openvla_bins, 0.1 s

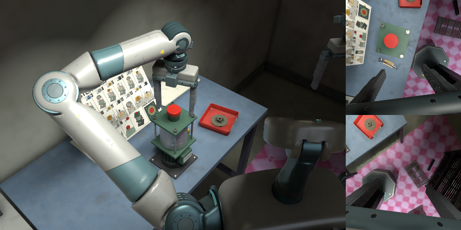R 548 -108 1080, 0 72 70, 99 -10 10, 128. L 7 -23 1035, 0 72 70, 95 22 -22, 100. Base. Camera 1088, 0 -72 -69

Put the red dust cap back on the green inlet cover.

done
